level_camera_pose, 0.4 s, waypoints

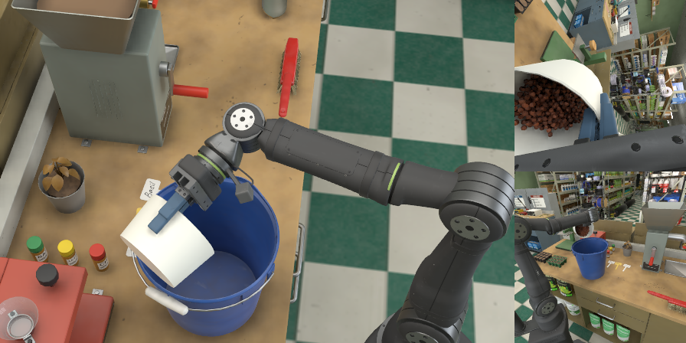R -149 1064 607, -65 28 -71, -19 -96 -21, 3. Camera 2401, 1 83 56, 100 -2 0
R463766402435528429481404479003

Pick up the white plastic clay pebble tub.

R474766414433489426507401508000
